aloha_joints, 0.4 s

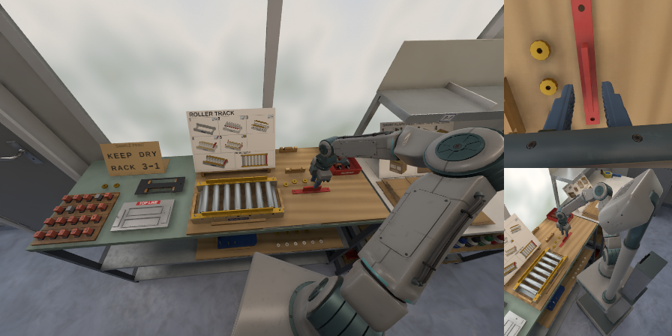R joints 33 47 51 107 -47 51 -70, 553 39 89, -1 0 -100, -92 -38 0, 30. Torso joints 583. Base. Head 18 48. Camera -1 175 733, 64 21 -74, 31 -95 0
[0.572, 0.824, 0.897, 1.861, -0.826, 0.887, -1.226, 0.28, 0.583, 0.000, 0.000, 0.000, 0.314, 0.837]

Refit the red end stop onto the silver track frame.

[0.566, 0.832, 0.886, 1.866, -0.838, 0.874, -1.225, 0.28, 0.583, 0.000, 0.000, 0.000, 0.314, 0.837]
